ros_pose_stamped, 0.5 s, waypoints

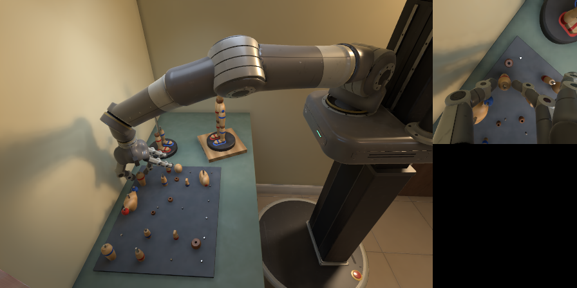R 769 12 76, 9 -14 -99, -84 -55 0, 30, tips 0 -28 176, 30 120 161, 0 24 178, -30 119 162. Base. Camera 432 596 692, 4 -77 -63, -100 -2 -4
pose: {position: {x: 0.7690, y: 0.0118, z: 0.0764}, orientation: {x: 0.877, y: -0.474, z: 0.075, w: 0.041}}
gripper: {position: 0.0295}
thumb: {thumb_x: 0.0000, thumb_y: -0.0284, thumb_z: 0.1756}
index: {index_x: 0.0303, index_y: 0.1198, index_z: 0.1613}
middle: {middle_x: 0.0000, middle_y: 0.0245, middle_z: 0.1781}
ring: {ring_x: -0.0303, ring_y: 0.1189, ring_z: 0.1620}
base: {forward: 0.0000, left: 0.0000, turn_left: 0.000}

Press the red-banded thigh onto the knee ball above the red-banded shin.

pose: {position: {x: 0.7692, y: 0.0121, z: 0.0818}, orientation: {x: 0.877, y: -0.474, z: 0.075, w: 0.041}}
gripper: {position: 0.0072}
thumb: {thumb_x: 0.0000, thumb_y: -0.0149, thumb_z: 0.1714}
index: {index_x: 0.0303, index_y: 0.1208, index_z: 0.1598}
middle: {middle_x: 0.0000, middle_y: 0.0032, middle_z: 0.1706}
ring: {ring_x: -0.0303, ring_y: 0.1214, ring_z: 0.1595}
